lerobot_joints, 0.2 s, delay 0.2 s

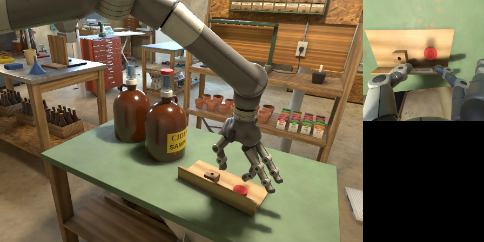R joints 6 72 -34 64 22 65 24, 695 -271 96, -2 0 -100, 10 -100 0, 55, tips 0 -40 176, 30 125 157, 0 38 178, -30 125 157. Torso joints 903. Base. Camera 121 -600 538, 65 64 -41, 72 -69 4
{"j1.pos": 5.6, "j2.pos": 72.3, "j3.pos": -33.7, "j4.pos": 63.7, "j5.pos": 21.8, "j6.pos": 65.1, "j7.pos": 24.0, "grip.pos": 36, "thumb_x.pos": 0.0, "thumb_y.pos": -40.4, "thumb_z.pos": 175.6, "index_x.pos": 30.3, "index_y.pos": 124.6, "index_z.pos": 157.0, "middle_x.pos": 0.0, "middle_y.pos": 38.1, "middle_z.pos": 178.3, "ring_x.pos": -30.3, "ring_y.pos": 124.6, "ring_z.pos": 156.9, "t1.pos": 902.5, "forward.pos": 0.0, "left.pos": 0.0, "turn_left.pos": 0.0}

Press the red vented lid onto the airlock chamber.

{"j1.pos": 9.5, "j2.pos": 79.6, "j3.pos": -33.2, "j4.pos": 53.1, "j5.pos": 21.7, "j6.pos": 66.3, "j7.pos": 25.3, "grip.pos": 36, "thumb_x.pos": 0.0, "thumb_y.pos": -40.6, "thumb_z.pos": 175.5, "index_x.pos": 30.3, "index_y.pos": 124.5, "index_z.pos": 157.1, "middle_x.pos": 0.0, "middle_y.pos": 38.2, "middle_z.pos": 178.3, "ring_x.pos": -30.3, "ring_y.pos": 124.6, "ring_z.pos": 156.8, "t1.pos": 902.6, "forward.pos": -0.1, "left.pos": 0.0, "turn_left.pos": 0.0}
